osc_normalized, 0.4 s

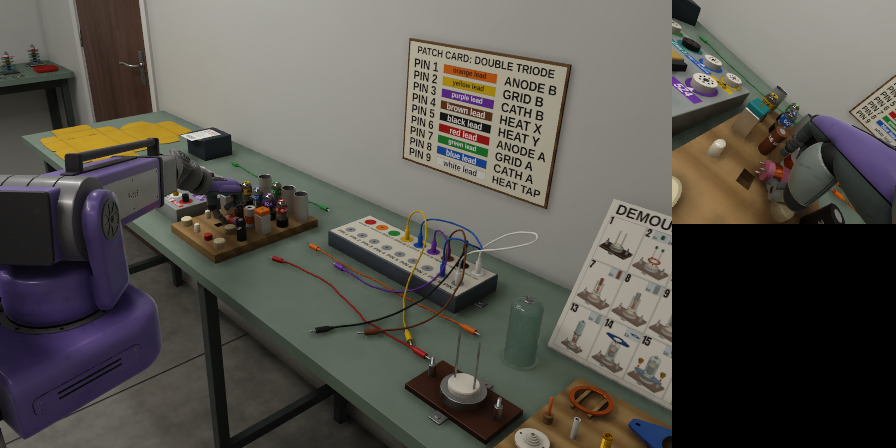R 659 336 59, 24 -3 -97, 96 -10 24, 18, tips 15 22 122, 15 73 123, 6 37 87, -8 31 79, -18 32 70. Base. Camera -275 -760 708, 70 57 -43, 63 -78 1

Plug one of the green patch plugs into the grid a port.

[0.000, 0.002, -0.075, 0.000, 0.000, 0.000, 0.61, 0.000, 0.000, 0.000, 0.000, 0.000, 0.000, 0.000, 0.000, 0.000, 0.000, 0.000, 0.000, 0.000, 0.000, 0.000, 0.000, 0.000, 0.000]
